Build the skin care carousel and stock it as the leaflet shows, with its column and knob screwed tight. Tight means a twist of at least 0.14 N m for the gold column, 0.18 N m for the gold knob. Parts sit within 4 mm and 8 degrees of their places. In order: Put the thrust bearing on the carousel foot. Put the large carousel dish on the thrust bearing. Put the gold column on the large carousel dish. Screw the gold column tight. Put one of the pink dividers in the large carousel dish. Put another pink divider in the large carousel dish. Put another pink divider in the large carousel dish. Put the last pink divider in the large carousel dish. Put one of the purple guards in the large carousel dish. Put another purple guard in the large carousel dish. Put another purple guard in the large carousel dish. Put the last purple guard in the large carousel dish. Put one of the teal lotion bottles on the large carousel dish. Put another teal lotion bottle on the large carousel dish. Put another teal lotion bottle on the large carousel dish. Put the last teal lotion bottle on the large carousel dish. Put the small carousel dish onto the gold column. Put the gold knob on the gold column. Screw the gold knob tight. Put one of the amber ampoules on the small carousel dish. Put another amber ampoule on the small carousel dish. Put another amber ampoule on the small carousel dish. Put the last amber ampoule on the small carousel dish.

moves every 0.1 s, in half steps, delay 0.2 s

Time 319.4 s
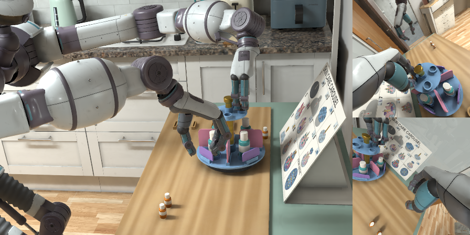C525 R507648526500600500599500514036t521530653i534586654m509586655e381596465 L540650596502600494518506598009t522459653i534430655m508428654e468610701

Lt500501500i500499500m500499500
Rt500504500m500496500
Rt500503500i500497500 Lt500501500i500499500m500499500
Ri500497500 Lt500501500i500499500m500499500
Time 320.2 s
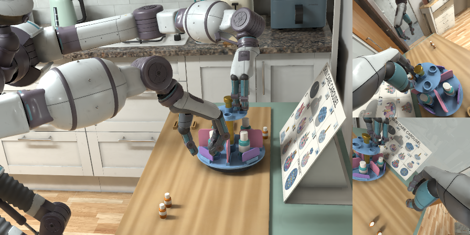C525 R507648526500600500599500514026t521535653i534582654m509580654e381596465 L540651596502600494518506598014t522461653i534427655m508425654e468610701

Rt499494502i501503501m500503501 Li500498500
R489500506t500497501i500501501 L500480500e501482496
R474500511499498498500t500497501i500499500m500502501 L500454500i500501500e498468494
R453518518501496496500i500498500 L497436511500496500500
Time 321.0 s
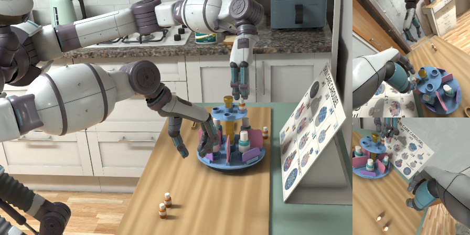C525 R498652529502600500599498515024t521536653i534580655m509580654e375599462 L539640599502600494515505599024t522464653i534420655m509420654e466603703

R442580528501496497500e466530486 L491476611501468502500e460478606
R456574521501498497500e476526491 L491486613503468501500e453488606
R467568515e485524492 L491496613503466501500e450490601
R479554507502498499500e492518496 L491504613503466503500e446494596
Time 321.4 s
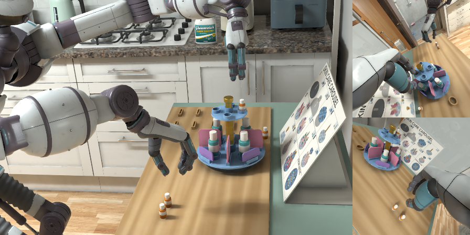C525 R485669535505600500598495518024t521536653i534580655m509580654e366606458 L537632618502600496495504600023t522464653i534420655m509420654e459597723

R489540504 L491506613503468503500e444496591
R496526501 L491516613503468503500e444502584
L491522611503468501500e441504581
L493532604503470501500e446510571
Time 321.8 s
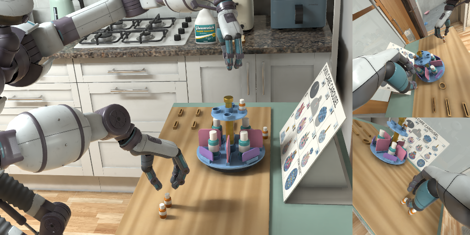C525 R480680537506600501598494519024t521536653i534580655m509580654e363610457 L535632642502600498471502596023t522464653i534420655m509420654e448596743

R500498500 L492536596503472501500e448514564
L494540576503478501500e458518550
L496548558503484501500e470518535
L499544536503490501500
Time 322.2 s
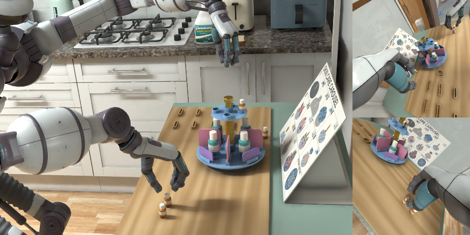C525 R480682537506600501598494519024t521536653i534580655m509580654e364610457 L534637661502600500452501588023t522464653i534420655m509420654e436598759

L500538519
L498524507500498500500
hold
L500500500
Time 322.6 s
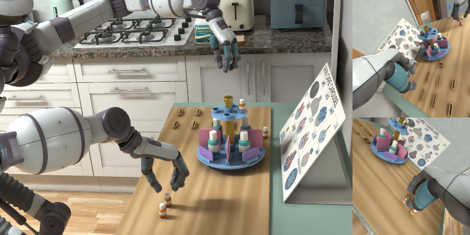C525 R480682537506600501598494519024t521536653i534580655m509580654e364610457 L533647673501600501443500582023t522464653i534420655m509420654e431601764

hold
R500502500
R500514500
R500528500500502500500
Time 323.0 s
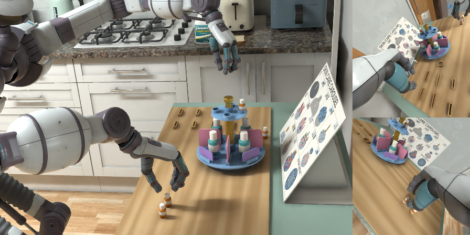C525 R480682537506600501598494519024t521536653i534580655m509580654e364610457 L533648673501600501443500582023t522464653i534420655m509420654e431602765

R500536500
R500538500
R500532500
R500526500
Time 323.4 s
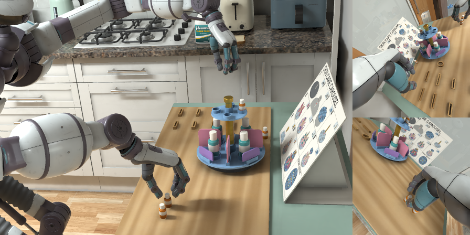C525 R480687537506600501598494518024t521536653i534580655m509580654e365612457 L533648673501600501443500582023t522464653i534420655m509420654e431602765

R500514500
hold
hold
Rt500501500i500499500m500499500
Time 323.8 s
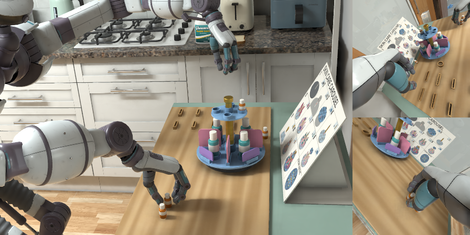C525 R480692537506600501598494518024t521536653i534580655m509580654e365614457 L533648673501600501443500582023t522464653i534420655m509420654e431602765

Rt500504500i500496500m500496500
Rt500505500i500495500m500495500
Ri500495500m500495500
Rt500504500i500495500m500495500
Rt500504500i500495500m500495500
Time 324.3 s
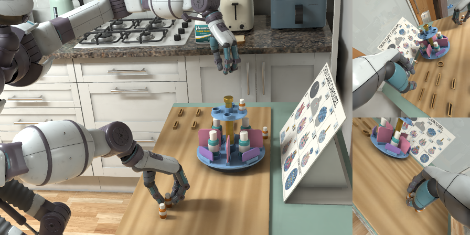C525 R480692537506600501598494518018t521539653i534577655m509577654e365614457 L533648673501600501443500582023t522464653i534420655m509420654e431602765

Rt500499500i500495500m500500499
Rm500501500
Rt500505499i499499499m500497499
Rt501510498i499499499m500495499
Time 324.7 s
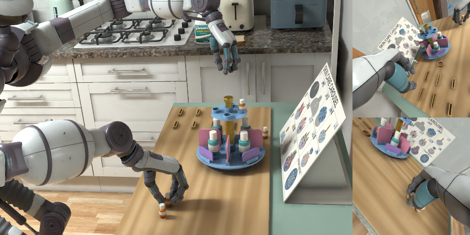C525 R480692537506600501598494518013t521539654i534571655m509574654e365614457 L533648673501600501443500582023t522464653i534420655m509420654e431602765

Rt501507498i499500499m500497499
R500490500t501506498i500498499m499497499
R500478500t500506498i500497499m499496498
R500472500t500507498
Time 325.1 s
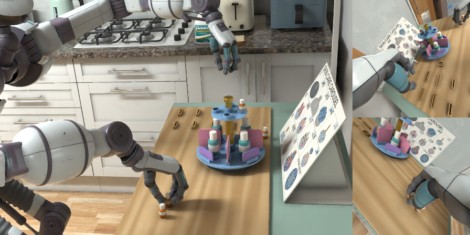C525 R480692537506600501598494518011t522541653i534572655m509573655e365614457 L533648673501600501443500582023t522464653i534420655m509420654e431602765

R498476501i499497499
R500486500
R500494500
hold
